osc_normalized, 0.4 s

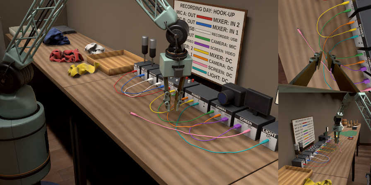R 680 -310 93, 4 10 -99, 98 -20 2, 24. Base. Camera 106 -1404 686, 33 86 -40, 94 -35 1

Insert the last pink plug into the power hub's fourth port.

[-0.335, 0.342, -0.012, -0.012, 0.003, 0.439, 0.73, 0.000, 0.000, 0.000]
